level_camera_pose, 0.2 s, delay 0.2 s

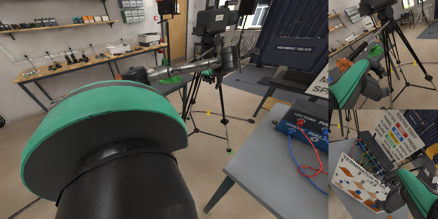R 606 96 -106, -13 97 -19, 50 23 83, 46, tips 15 16 124, 21 77 125, 4 77 125, -13 77 122, -28 80 109. L 235 277 519, 23 94 24, 20 19 -96, 30, tips 15 -24 125, 24 -69 125, 6 -70 125, -10 -40 66, -21 -39 60. Base. Head 69 37. Camera 479, -6 63 77, 100 9 0
R651524224487597481550523583046t500500500i500500500m500500500r500500500l500500500 L559569380523594524520519404030t500500500i500500500m500500500r500500500l500500500 B500500500 E500500

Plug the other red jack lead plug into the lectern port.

R647522217487597481550523583075t500486500i500514500m500514500r500514500l500514498 L559569380523594524520519404065t500517500i500482500m500482500l500499499
